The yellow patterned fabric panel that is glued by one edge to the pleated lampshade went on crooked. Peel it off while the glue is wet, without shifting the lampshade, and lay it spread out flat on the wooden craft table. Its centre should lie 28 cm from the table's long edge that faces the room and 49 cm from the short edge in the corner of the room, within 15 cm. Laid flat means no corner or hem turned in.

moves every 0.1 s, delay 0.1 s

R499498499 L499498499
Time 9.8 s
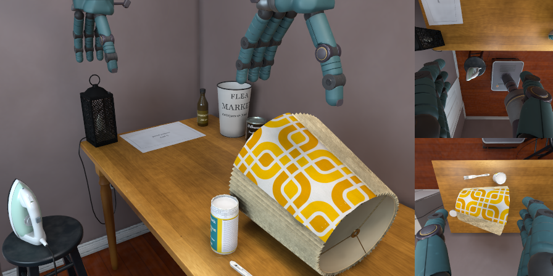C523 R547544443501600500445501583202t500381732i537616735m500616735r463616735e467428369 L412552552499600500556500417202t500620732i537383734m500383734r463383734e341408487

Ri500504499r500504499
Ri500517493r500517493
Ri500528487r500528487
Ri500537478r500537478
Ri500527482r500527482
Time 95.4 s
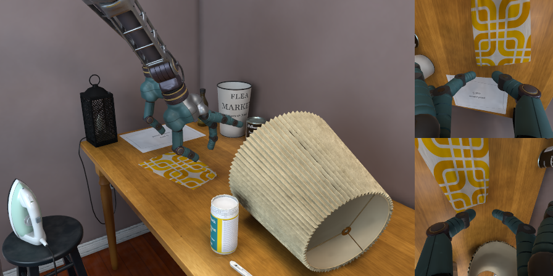C523 R497630550535590524576457550050t500460732i537665706m500538735r463664707e428477454 L459630607518598513418522447049t500540732i537336707m500462735r463346716e384475530

R474461479e488463488 L471460485r500494494
R476462479 L472462485r500494494
R478463480 L473464485r500494494
R480469483 L477468487r500496497
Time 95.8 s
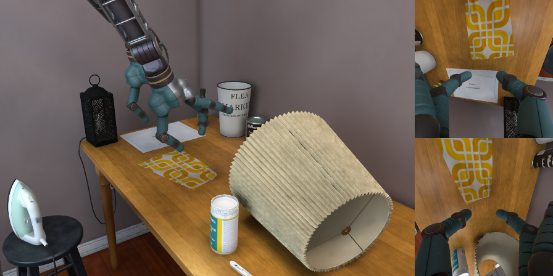C523 R486612540535590525576457549070t500450732i537665706m500548735r463664707e418453447 L446612600518597513418522447070t500550732i537336707m500452735r463344713e371452524

R485476487 L483475491r500492493
R491486491 L490485494r500494494
L496494497r500495496
R500499499
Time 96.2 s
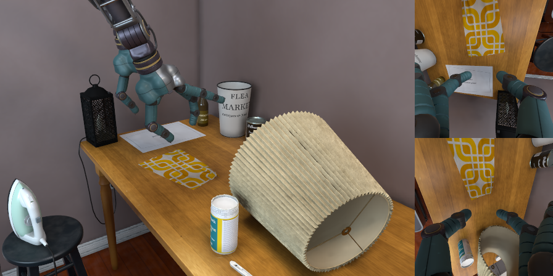C523 R480604536535590524576457550070t500450732i537665706m500548735r463664707e414446443 L439604597518598512418522447070t500551732i537336707m500452735r463338709e367445522

R500499499499500500500
hold
R499497498
hold
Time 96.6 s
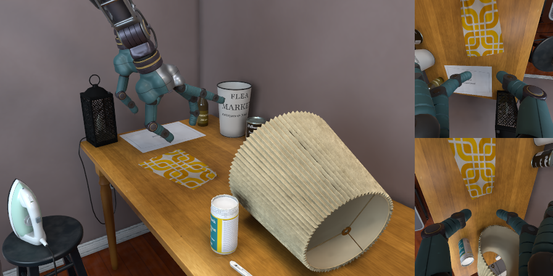C523 R480604536535591523576458550070t500450732i537665706m500548735r463664707e414447444 L439604597517598511418520446070t500551732i537336707m500452735r463336706e367446522

hold
L500498499
hold
hold
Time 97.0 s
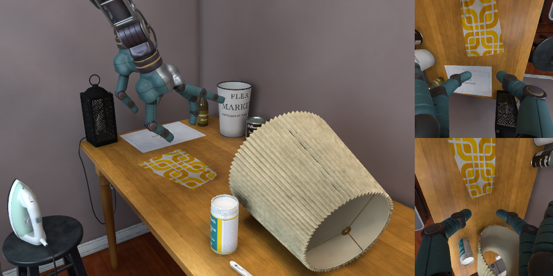C523 R480604536535591523576458550070t500450732i537665706m500548735r463664707e415447444 L439604597517598511418520446070t500551732i537336707m500452735r463336706e367446522

R499497498
hold
hold
hold
hold
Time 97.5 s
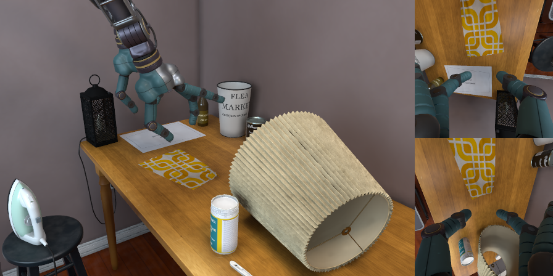C523 R480604536535591523576458550070t500450732i537665706m500548735r463664707e414447443 L439604597517598511418520446070t500551732i537336707m500452735r463336706e367446522

hold
hold
hold
R500498499
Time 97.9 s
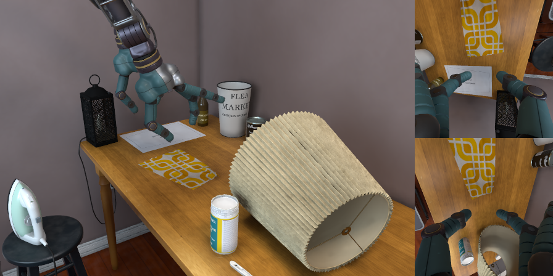C523 R480604536535591523576458550070t500450732i537665706m500548735r463664707e414447443 L439604597517598511418520446070t500551732i537336707m500452735r463336706e367446522

hold
hold
hold
hold
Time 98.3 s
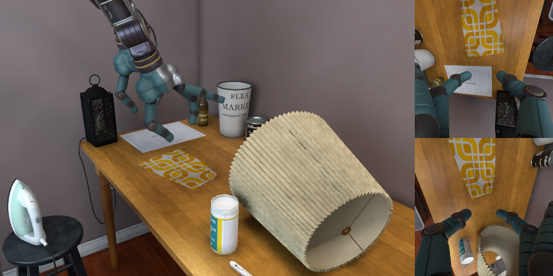C523 R480604536535591523576458550070t500450732i537665706m500548735r463664707e414447443 L439604597517598511418520446070t500551732i537336707m500452735r463336706e367446522

done
